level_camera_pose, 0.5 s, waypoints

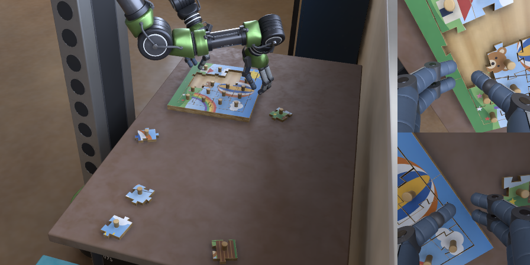R 198 783 1374, 15 99 5, 71 -8 -70, 18, tips 0 -18 145, 12 17 146, -12 17 146. L -8 771 1521, 0 100 0, 73 0 -69, 18, tips 0 18 146, 12 -17 147, -12 -17 146. Base. Camera 852, 0 58 82, 100 0 0
R550696593515599505571492430018t500500500i500500500m500500500 L498693630500600500573500431018t500500500i500500500m500500500 B500500500

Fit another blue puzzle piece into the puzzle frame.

R558696543541591495591458498019 Lt500499500i500501500
